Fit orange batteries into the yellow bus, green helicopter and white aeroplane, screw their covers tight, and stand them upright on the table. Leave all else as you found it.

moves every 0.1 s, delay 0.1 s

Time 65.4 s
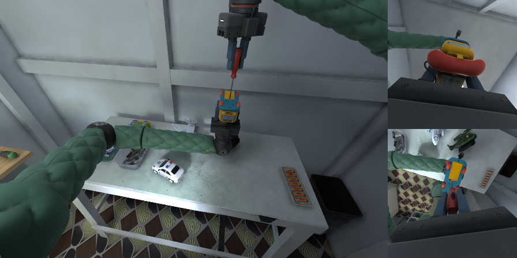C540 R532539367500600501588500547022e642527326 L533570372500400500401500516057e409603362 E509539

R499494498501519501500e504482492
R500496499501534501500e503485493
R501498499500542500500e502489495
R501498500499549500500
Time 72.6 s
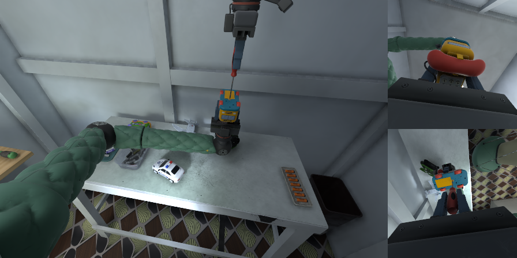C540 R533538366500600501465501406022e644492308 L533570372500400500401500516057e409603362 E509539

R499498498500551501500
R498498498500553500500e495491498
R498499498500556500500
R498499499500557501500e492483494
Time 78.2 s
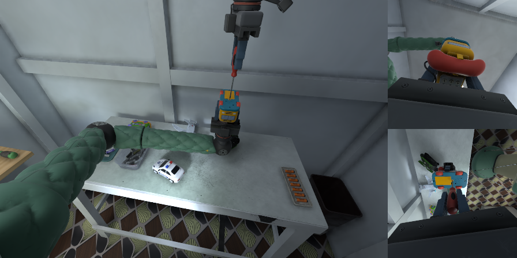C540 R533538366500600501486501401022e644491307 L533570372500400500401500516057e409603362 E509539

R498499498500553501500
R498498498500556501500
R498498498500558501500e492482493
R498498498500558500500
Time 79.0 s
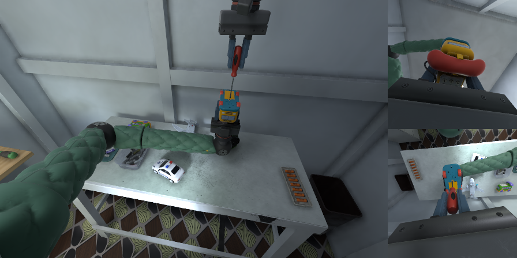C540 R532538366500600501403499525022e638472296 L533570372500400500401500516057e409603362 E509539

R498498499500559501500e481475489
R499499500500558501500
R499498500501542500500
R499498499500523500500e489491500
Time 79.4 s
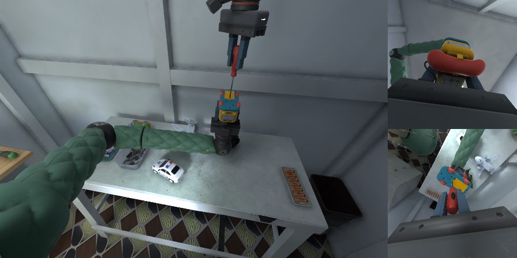C540 R532538366500600501454499589022e631462290 L533570372500400500401500516057e409603362 E509539

R499499499500509500500
R500498499
hold
R500498498500500500500
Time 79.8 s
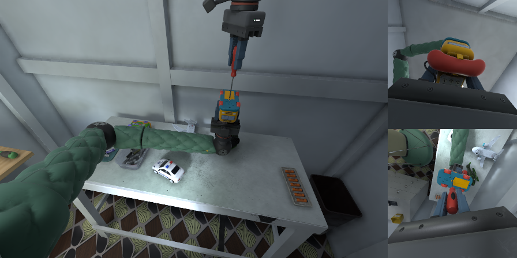C540 R532538367500600501466499594022e630460289 L533570372500400500401500516057e410603362 E509539

hold
hold
R499503499500497500500
R499506499500491500500
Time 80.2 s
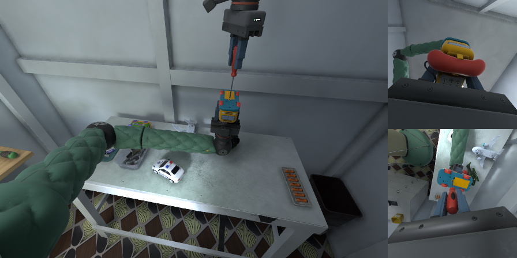C540 R532538366500600501466499594022e630460289 L533570372500400500401500516057e409603362 E509539

R500505499500472499500
R500501498500452499500e513529522
R501501498499444500500e515532523
R501500498499441500500
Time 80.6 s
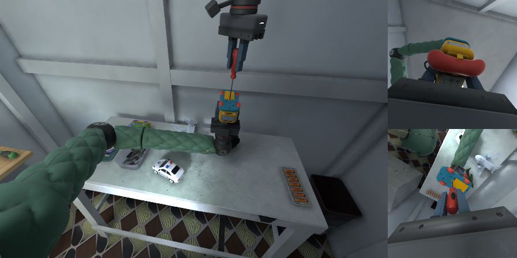C540 R532540366500600501424499565022e636469295 L533571372500400500401500516057e410603362 E509539

R501500498500441500500e513533523
R500500498500439499500
R500500498500441499500e508531521
R500501499500441500500
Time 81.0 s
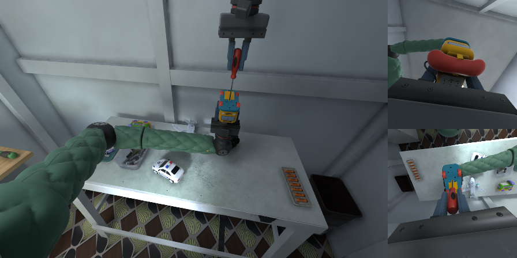C540 R532540366500600501401500484022e641481301 L533571372500400499401500516057e409603362 E509539

R500500499500441500500e506531519
R500500500500442499500
R500500499500441499500e503527518
R500500500500443499500
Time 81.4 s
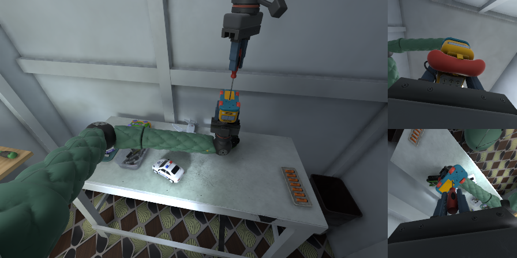C540 R533539366500600501449501414022e644492307 L533570372500400499401500516057e409603362 E509539

R499500500500444499500e502526516
R499501500500444499500
R499500500500444499500e500525515
R499500500500444500500
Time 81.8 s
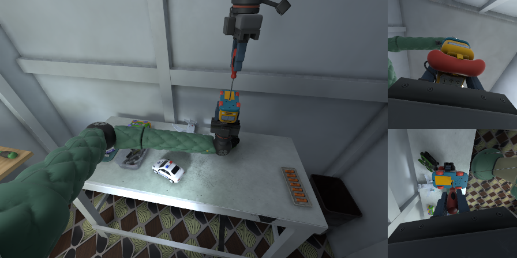C540 R533540367500600501530501404022e645501312 L533571372500400499401500516057e409603362 E509539

R498500499500443499500e499525515
R498501499500444499500
R498500499500443499500e497524514
R498500499500444500500
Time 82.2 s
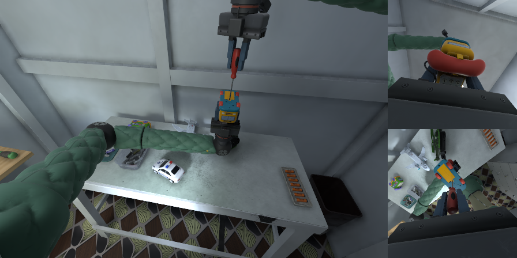C540 R532540367500600501591500458022e645510317 L533571372500400499401500516057e409603362 E509539

R498500499500443500500e497523512
R498500499500443499500
R498498498500453499500e496516510
R498495498500476500500e498502503
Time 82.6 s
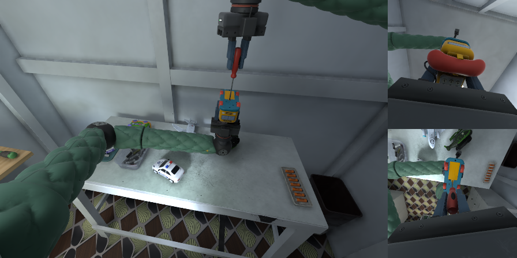C540 R532539367500600501592500538022e644516320 L533570372500400500401500516057e409603362 E509539

R499493498500501500500e499485495
R500494498500522500500e499480492
R500496499501534500500e500485493
R500498499500541500500e499488495
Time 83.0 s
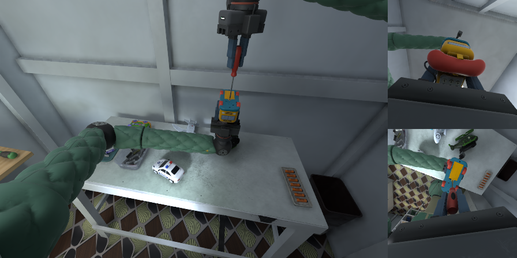C540 R532538367500600501596500529022e644508317 L533570372500400500401500516057e409603362 E509539

R500499499500549501500
R500499499500554501500e499486493
R500499498500557500500
R500497498500558500500e497482492
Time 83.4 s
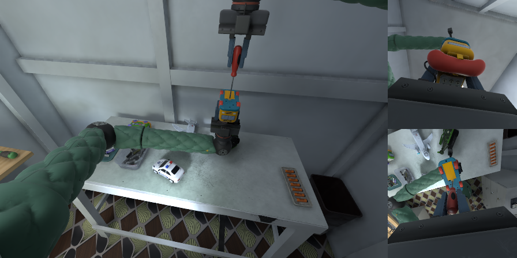C540 R532538367500600500590500456022e644500312 L533570372500400500401500516057e409603362 E509539

R500498498500558500500
R500498497501558500500e496481492
R500498497501558500500e495480491
R499497498500557501500
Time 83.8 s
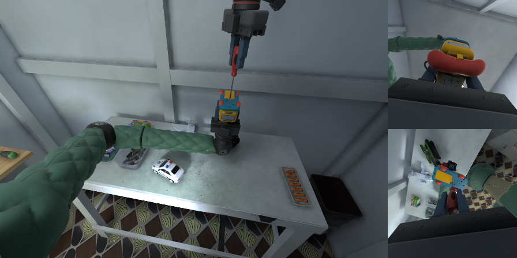C540 R533538367500600501525501403022e644491307 L533570372500400500401500516057e409603362 E509539

R499498498500553501500
R499499498500551501500
R498499498500552501500
R498498498500555500500e491482494
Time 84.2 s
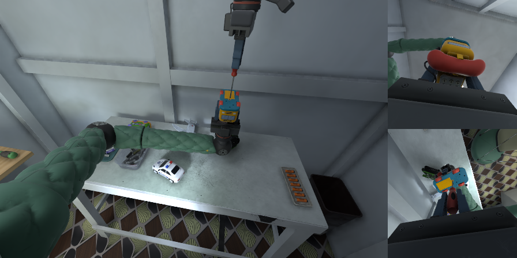C540 R533538366500600501447500415022e642484303 L533570372500400500401500516057e409603362 E509539

R498497498500557500500e488477491
R498498497500558500500e487477490
R498499498500558501500e486478491
R498498499500559501500
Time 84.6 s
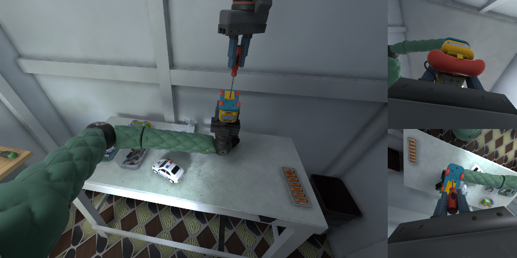C540 R532538366500600501401500484022e638472296 L533570372500400500401500516057e409603362 E509539

R498498500500559501500e482476490
R498499500500559500500
R498498499500558500500e478475489
R498498499501556500500
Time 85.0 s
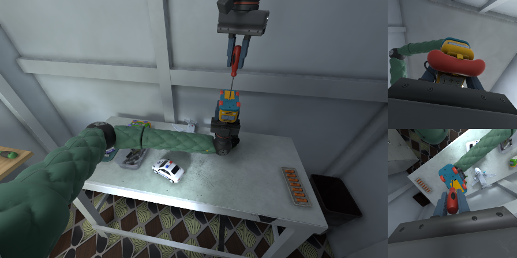C540 R532538366500600500425500566022e630460289 L533570372500400500401500516057e409603362 E509539

R499497499501539500500
R500498499500520500500e495500505
R501499500500508500500
hold
